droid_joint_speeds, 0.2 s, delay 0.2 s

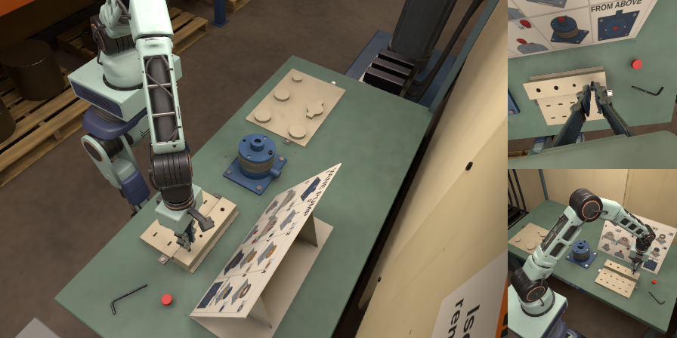R joints 22 43 -18 92 17 47 -53, 475 -309 91, 0 0 -100, 10 -99 0, 10. Torso joints 439. Base. Camera 809 -616 924, -29 55 -78, 86 51 4

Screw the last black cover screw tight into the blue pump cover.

[-0.05, -0.25, -0.02, 0.01, -0.11, 0.22, -0.03, 1.00, 0.000, 0.000, 0.000, 0.00]
